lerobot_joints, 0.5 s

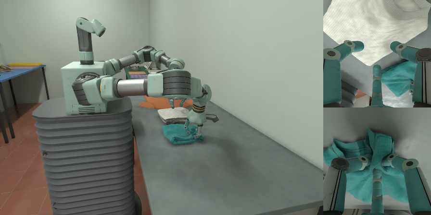R joints 104 38 -117 95 -93 72 -2, 529 -181 22, 0 20 -98, -86 -50 -11, 10, tips 0 -16 144, 10 6 142, -10 6 143. L joints 110 20 -110 94 -99 92 34, 506 75 104, 0 0 -100, 99 -13 0, 55, tips 0 35 147, 31 -17 147, -31 -18 147. Torso joints 259. Base. Camera 150 -1009 473, 23 92 -32, 97 -23 2
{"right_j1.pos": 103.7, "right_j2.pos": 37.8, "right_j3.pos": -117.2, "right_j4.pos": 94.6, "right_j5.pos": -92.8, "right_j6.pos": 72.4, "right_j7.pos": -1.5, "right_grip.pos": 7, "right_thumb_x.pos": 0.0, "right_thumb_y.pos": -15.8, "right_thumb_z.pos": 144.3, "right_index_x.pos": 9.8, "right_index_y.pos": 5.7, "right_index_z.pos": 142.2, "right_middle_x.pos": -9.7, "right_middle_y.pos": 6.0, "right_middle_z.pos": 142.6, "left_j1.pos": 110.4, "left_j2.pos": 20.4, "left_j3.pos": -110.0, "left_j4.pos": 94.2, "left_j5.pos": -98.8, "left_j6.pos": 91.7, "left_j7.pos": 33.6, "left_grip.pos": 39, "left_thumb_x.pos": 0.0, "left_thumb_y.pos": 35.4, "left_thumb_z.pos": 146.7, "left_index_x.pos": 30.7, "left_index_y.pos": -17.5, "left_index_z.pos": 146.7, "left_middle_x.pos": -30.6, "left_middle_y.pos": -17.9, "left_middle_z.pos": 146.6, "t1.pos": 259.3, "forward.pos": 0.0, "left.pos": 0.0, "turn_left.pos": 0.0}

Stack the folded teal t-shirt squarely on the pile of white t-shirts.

{"right_j1.pos": 98.3, "right_j2.pos": 45.3, "right_j3.pos": -110.6, "right_j4.pos": 93.4, "right_j5.pos": -84.1, "right_j6.pos": 67.8, "right_j7.pos": -11.1, "right_grip.pos": 4, "right_thumb_x.pos": 0.0, "right_thumb_y.pos": 4.1, "right_thumb_z.pos": 133.0, "right_index_x.pos": -11.8, "right_index_y.pos": -7.0, "right_index_z.pos": 126.3, "right_middle_x.pos": 12.3, "right_middle_y.pos": -7.8, "right_middle_z.pos": 125.6, "left_j1.pos": 108.3, "left_j2.pos": 10.0, "left_j3.pos": -108.7, "left_j4.pos": 85.8, "left_j5.pos": -97.8, "left_j6.pos": 91.5, "left_j7.pos": 25.8, "left_grip.pos": 38, "left_thumb_x.pos": 0.0, "left_thumb_y.pos": 35.5, "left_thumb_z.pos": 146.2, "left_index_x.pos": 30.0, "left_index_y.pos": -17.4, "left_index_z.pos": 146.7, "left_middle_x.pos": -30.8, "left_middle_y.pos": -18.2, "left_middle_z.pos": 146.7, "t1.pos": 259.3, "forward.pos": 0.0, "left.pos": -0.1, "turn_left.pos": 0.0}
